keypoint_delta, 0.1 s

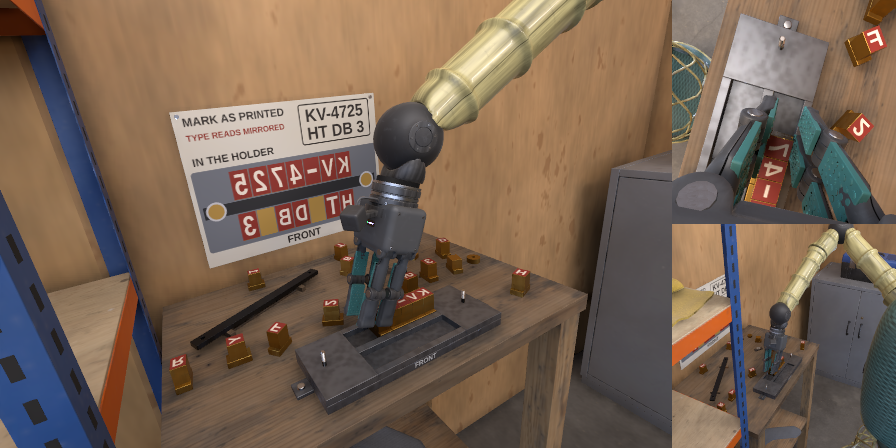R 17 257 393, -30 94 -16, -45 1 89, 23. Base. Camera 316, -4 32 95, 99 11 0

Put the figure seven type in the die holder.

R500501500505501493496500512 B500500500
